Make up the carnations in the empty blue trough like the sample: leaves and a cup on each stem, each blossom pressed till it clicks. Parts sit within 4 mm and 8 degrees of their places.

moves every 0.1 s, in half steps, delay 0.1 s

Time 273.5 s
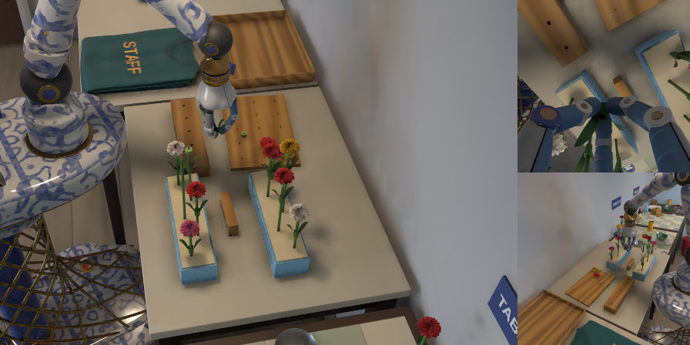C546 R489750530500600501565501424009t500488647i510506647m489506647e421643541

R462442420
R462442420498498502500
R464442418
R466446424500498500500
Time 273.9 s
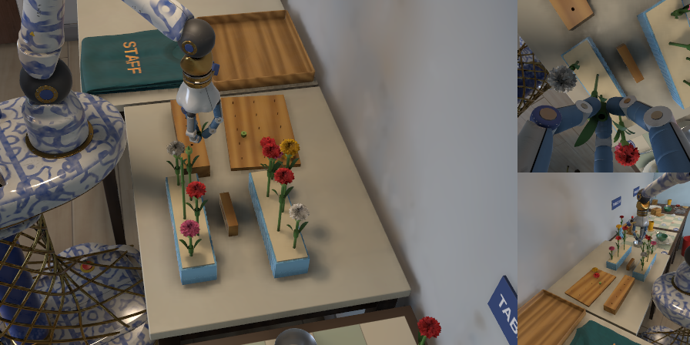C546 R480736510500600501567500425009t500488647i510506647m489506647e409640534

R468452430
R474466444498498502500
R482480458
R490502478
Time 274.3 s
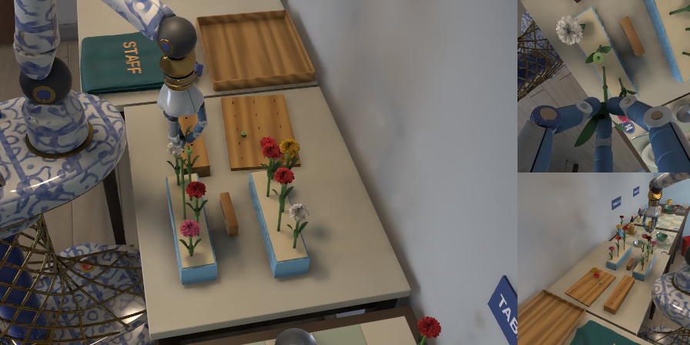C546 R474728498500600501567500426009t500488647i510506647m489506647e405639532

R498520492
R500518498
hold
R500500500
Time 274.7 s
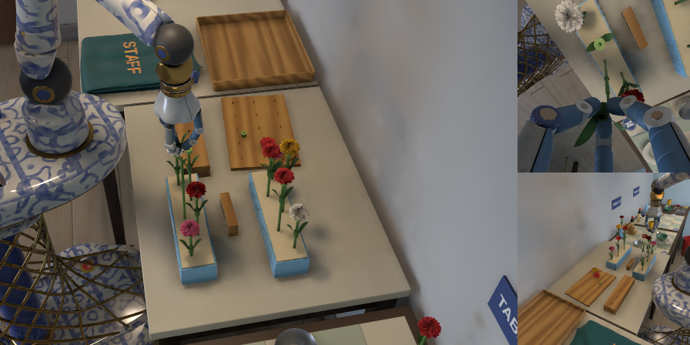C546 R473730495499600500568501426009t500488647i510506647m489506647e406639532

hold
hold
hold
hold
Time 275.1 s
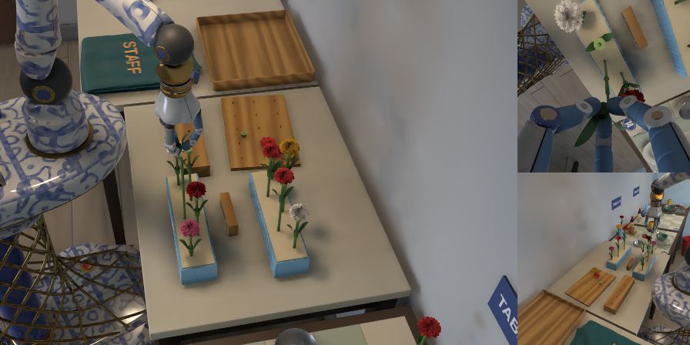C546 R473730495500600500568500426009t500488647i510506647m489506647e406639532

R502504498
R504506496
R504508496t500505498i495498498m505495497
R504508496
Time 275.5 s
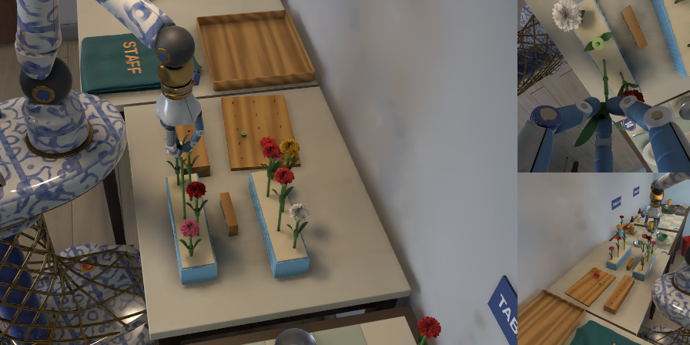C546 R474731494500600500568501426009t500488647i510506647m489506647e408639532

R504508494500502500500
R504508494
R502508496
R500506500
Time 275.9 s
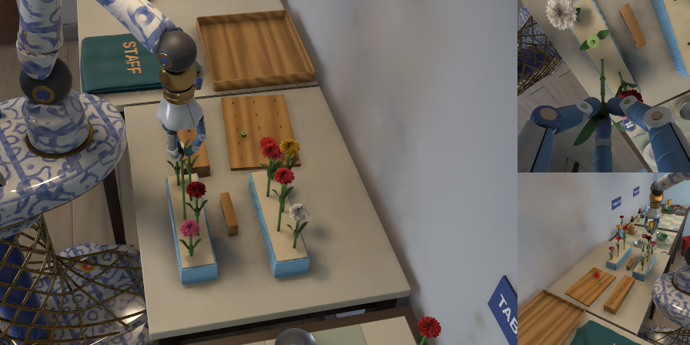C546 R474733493499600500567501426009t500488647i510506647m489505647e410640532

R500506502
R500506502
R498506504
R498506506
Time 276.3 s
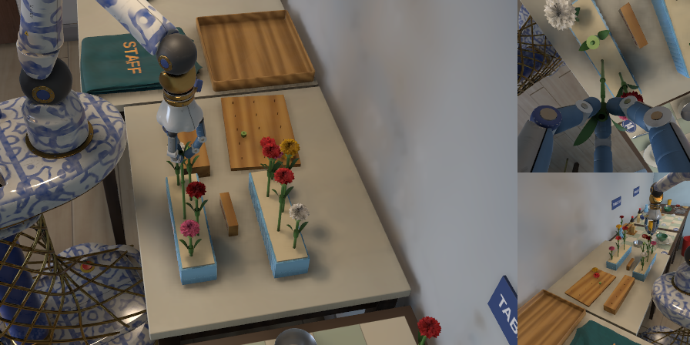C546 R474734493499600500567501426009t500488647i510506647m489505647e410640532

R496506508i496496497m506497497
R496508508
R496508504
R498510502
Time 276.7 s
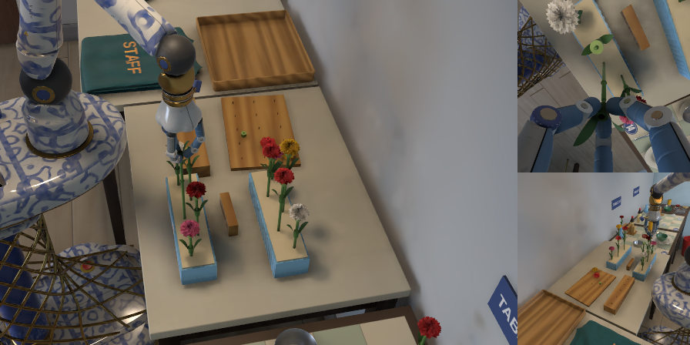C546 R473736495499600500567501426008t500488647i510506646m489506647e410640533

R498512500
R500512500i496498498
R500510500
R500510500
